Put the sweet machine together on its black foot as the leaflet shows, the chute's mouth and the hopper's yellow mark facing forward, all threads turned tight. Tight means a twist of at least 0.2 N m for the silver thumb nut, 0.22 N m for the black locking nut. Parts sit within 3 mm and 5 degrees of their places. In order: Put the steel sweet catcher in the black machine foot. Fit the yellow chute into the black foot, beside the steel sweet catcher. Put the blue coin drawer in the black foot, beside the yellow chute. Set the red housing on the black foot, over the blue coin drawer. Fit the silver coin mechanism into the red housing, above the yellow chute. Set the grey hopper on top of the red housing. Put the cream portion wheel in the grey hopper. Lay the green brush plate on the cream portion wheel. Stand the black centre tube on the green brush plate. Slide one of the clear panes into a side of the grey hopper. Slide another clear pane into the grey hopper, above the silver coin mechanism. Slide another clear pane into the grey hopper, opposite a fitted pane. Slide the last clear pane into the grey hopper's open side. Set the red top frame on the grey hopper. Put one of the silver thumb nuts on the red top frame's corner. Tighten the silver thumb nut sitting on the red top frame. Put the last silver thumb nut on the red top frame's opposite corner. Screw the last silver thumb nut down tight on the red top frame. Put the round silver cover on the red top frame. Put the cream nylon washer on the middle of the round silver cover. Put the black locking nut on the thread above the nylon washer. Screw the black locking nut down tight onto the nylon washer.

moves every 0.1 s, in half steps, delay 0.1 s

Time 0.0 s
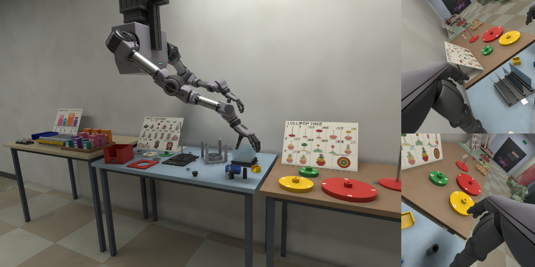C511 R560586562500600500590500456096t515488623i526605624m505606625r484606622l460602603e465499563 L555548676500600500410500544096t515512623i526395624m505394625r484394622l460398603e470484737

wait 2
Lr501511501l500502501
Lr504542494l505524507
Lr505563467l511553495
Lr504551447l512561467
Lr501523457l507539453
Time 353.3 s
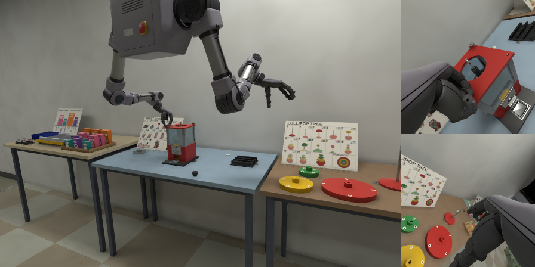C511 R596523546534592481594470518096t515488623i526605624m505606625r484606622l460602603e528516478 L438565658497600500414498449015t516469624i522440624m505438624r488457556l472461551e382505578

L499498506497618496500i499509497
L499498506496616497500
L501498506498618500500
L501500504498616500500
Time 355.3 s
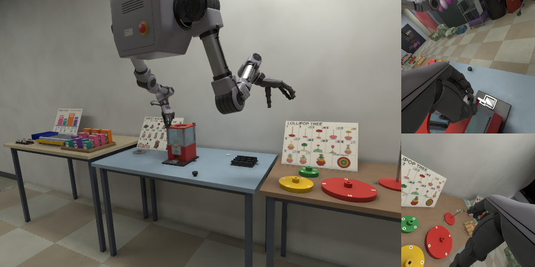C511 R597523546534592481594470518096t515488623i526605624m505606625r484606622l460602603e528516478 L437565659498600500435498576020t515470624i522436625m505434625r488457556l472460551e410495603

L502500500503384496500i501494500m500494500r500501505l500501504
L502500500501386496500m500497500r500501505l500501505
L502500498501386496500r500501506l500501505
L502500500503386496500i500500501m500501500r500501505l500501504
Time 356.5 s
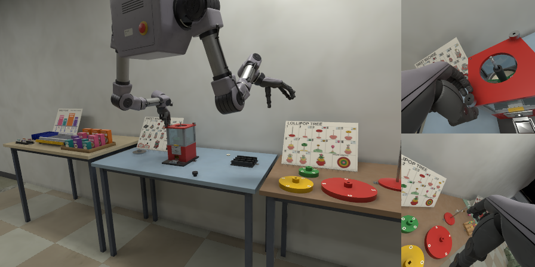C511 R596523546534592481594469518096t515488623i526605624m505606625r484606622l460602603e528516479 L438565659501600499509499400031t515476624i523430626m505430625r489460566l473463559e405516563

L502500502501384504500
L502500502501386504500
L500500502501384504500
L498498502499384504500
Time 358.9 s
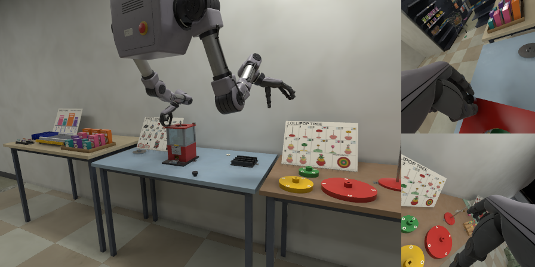C511 R597523546534592481594470518096t515488623i526605624m505606625r484606622l460602603e528516479 L438565660500600499600500507015t516469625i522439626m505438625r489460565l473463558e433507584

L500502498502610500500t503469487i499516494m500513494r500500497
L498502498502610500500t502471488i499515494m500512494r500500497l500500498
L498500500500614500500t502472489r500500497l500500498
L498500500500612500500t502473489i499514495m500511495r500500497l500500498
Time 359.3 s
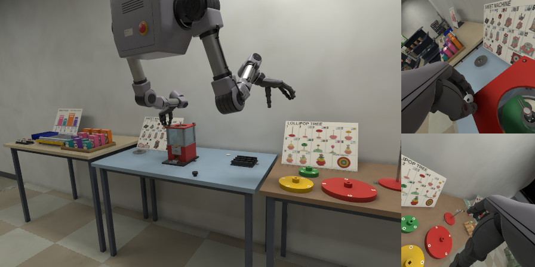C511 R597523546534592481594470518096t515488623i526605624m505606625r484606622l460602603e528516478 L438565660500600499574500433014t515468625i522440626m505438625r489460561l473463556e419516568

L498500500500610500500t502474489i499513495l500499498
L498500500500610500500t502475490i499512495r500499497l500499498
L498500500500612498500m500510496l500499498
L498500500500612498500l500499498
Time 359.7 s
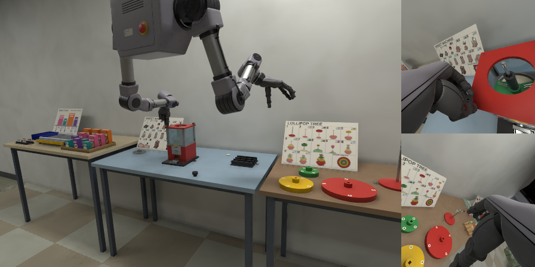C511 R597523546534592481594470518096t515488623i526605624m505606625r484606622l460602603e528516478 L438565659498600499503499400015t515469624i522440625m505438625r488459558l473462553e399515563

L498500502500612498500t502473489i499513495m500511495r500499499
L498500502498612498500t502472489l500499499
L498500502498612498500t502471488i499514495m500512495r500499499l500499499
L497500504498610498500t502470488r500499499
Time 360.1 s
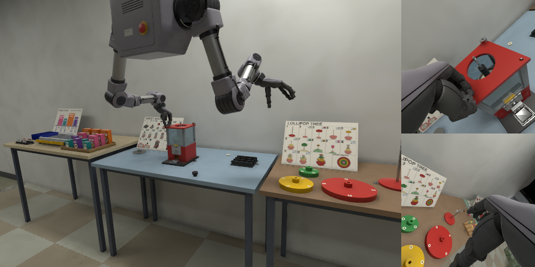C511 R596523546534592481594470518096t515488623i526605624m505606625r484606622l460602603e528516479 L438565659498600500422498437014t515469624i522440625m505438624r488458556l472460551e383507573

L497500504498610498500
L497500504496610497500
L499500504496612497500
L499502506498610498500
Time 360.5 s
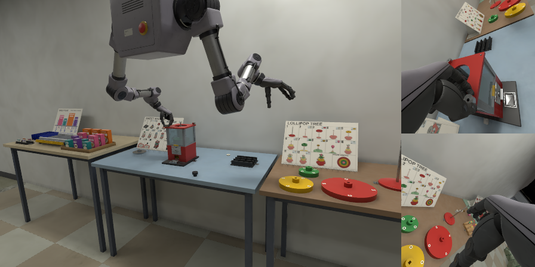C511 R596523546534592481594469518096t515488623i526605624m505606625r484606622l460602603e528516479 L437565659498600500400498503014t515468624i522440625m505438625r488457555l472460551e390501590

L499500504498606500500
L502500502498590500500
L504500503496572499500t502472489
L504500503498562502500
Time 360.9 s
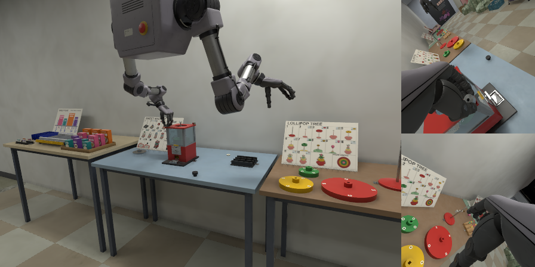C511 R596523546534592481594469518096t515488623i526605624m505606625r484606622l460602603e528516479 L437565659500600500429500571014t515468624i522440625m505438625r488457555l472460551e410495603

L504500501498558502500
L504500501500558500500
L504500501500554500500
L504500501500534502500
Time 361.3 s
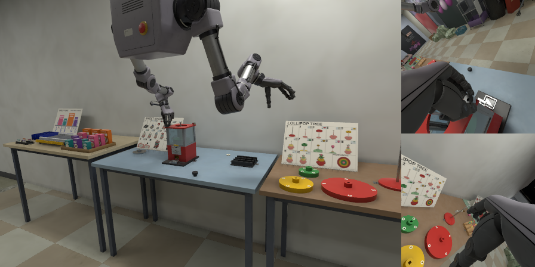C511 R596523546534592481594469518096t515488623i526605624m505606625r484606622l460602603e528516479 L437565659500600500464500593014t515468624i522440625m505438625r488457555l472460551e424487611

hold
hold
L504500499500500500500
hold
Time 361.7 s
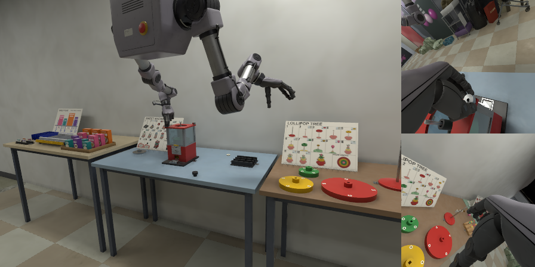C511 R596523546534592481594470518096t515488623i526605624m505606625r484606622l460602603e528516479 L437565659499600500469500595014t515468624i522440625m505438625r488457555l472460551e427485612

hold
Lt501479493i499510497m500509497
L502500500500494500500t500493498i500503499m500503499
L502500500500480500500t500501500i500499500m500499500
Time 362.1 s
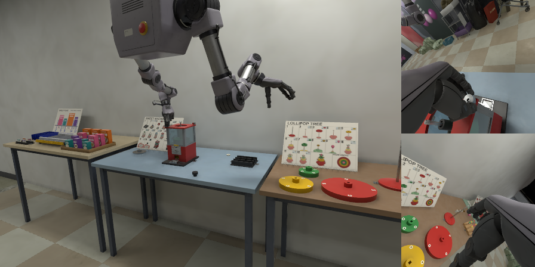C511 R596523546534592481594470518096t515488623i526605624m505606625r484606622l460602603e528516479 L437565659499600500468500595015t515469624i522439626m505437625r488457555l472460551e426485611

L502502500500462500500
L502502500500428500500
L502502500502400498500t500500499i500499500m500499500
L500500500502386498500t500502500i500498500m500497500
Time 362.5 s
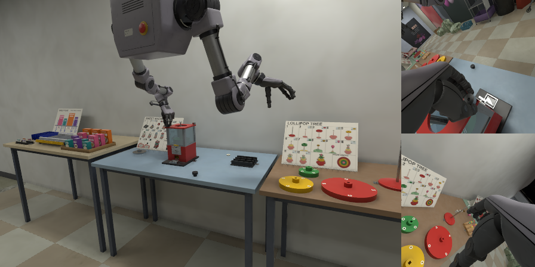C511 R596523546533592481594470518096t515488623i526605624m505606625r484606622l460602603e528516478 L437565659498600500427499569020t515471624i522436626m505435625r488457555l472460551e409495603

L502500500502386498500t500507500i501494499m500493500r500501503l500501502
L505500505503382496500i501492499m500492500r500501505l501502505
L507500511504384497500t500504500i501490500m500492501r500501506l501502507
L508500515506382499500i501487501r500501505
